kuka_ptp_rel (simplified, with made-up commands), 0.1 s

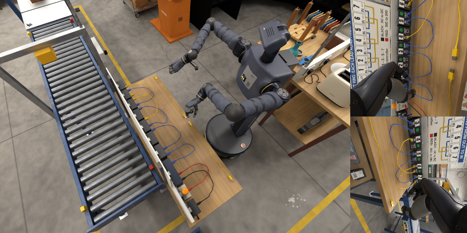R joints 101 74 -114 121 32 -53 23, 551 -367 169, 38 -54 -75, 82 57 1, 15, tips 15 26 124, 16 68 125, 6 43 74, -10 40 66, -21 39 59. L joints 104 13 -116 108 51 -94 71, 539 84 171, 18 64 -75, -97 25 -1, 14, tips 15 -26 125, 15 -67 125, 7 -43 74, -10 -40 66, -21 -39 59. Torso joints 764. Base. Camera 790 638 1227, -12 -48 -87, -96 27 -2

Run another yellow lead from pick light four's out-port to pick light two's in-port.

L: GRIP(13.8)
SET_base({forward 0.0, left 0.0, turn_left -1.54})
